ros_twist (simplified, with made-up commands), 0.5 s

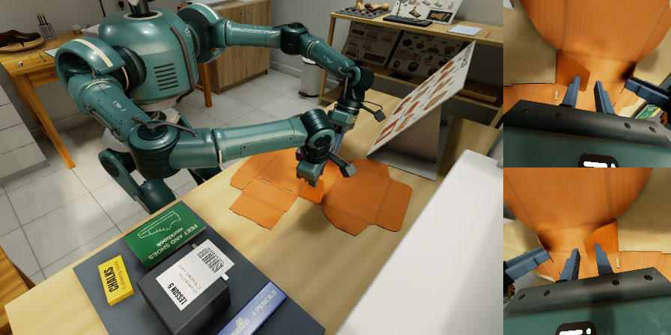R 569 -53 847, 1 39 -92, -10 -92 -39, 28. L 578 66 848, -7 -40 -92, -9 -91 40, 28. Base. Camera 678 -609 1339, -36 67 -64, 89 46 -1

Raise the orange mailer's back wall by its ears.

right_twist: {linear: {x: -0.007, y: -0.075, z: 0.017}, angular: {x: -0.55, y: 0.26, z: 0.06}}
right_gripper: {position: 0.016}
left_twist: {linear: {x: 0.008, y: 0.075, z: 0.013}, angular: {x: 0.57, y: 0.15, z: -0.05}}
left_gripper: {position: 0.016}
cmd_vel: {linear: {x: 0.000, y: 0.000}, angular: {z: 0.000}}
